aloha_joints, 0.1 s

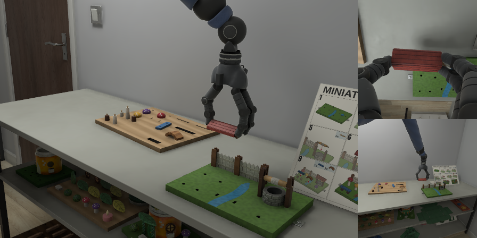R joints -17 131 -51 84 -18 44 -152, 402 -1024 135, 0 1 -100, -29 -96 -1, 94, tips 0 -60 177, 15 57 178, -15 57 178. Torso joints 609. Base. Camera -589 -1388 475, 85 44 -30, 47 -88 2
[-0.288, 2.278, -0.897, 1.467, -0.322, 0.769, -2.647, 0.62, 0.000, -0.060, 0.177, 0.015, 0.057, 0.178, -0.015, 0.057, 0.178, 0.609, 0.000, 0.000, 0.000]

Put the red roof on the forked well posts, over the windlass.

[-0.284, 2.250, -0.963, 1.395, -0.292, 0.811, -2.698, 0.52, 0.000, -0.038, 0.176, 0.015, 0.040, 0.177, -0.015, 0.040, 0.177, 0.609, 0.000, 0.000, 0.000]
